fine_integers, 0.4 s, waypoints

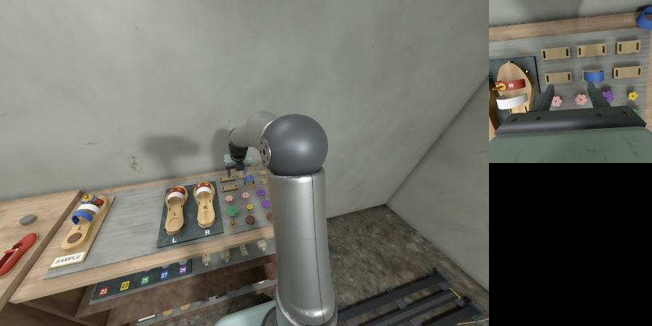R 592 24 121, 25 1 -97, 1 -100 0, 65. Base. Camera 17 129 624, 77 -19 -60, -24 -97 0
59244,2441,12142,-31131,-221,-3909,6502,0,0,0

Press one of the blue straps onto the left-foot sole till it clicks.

60634,-3639,10394,-31449,-193,-222,6502,6,-1,0
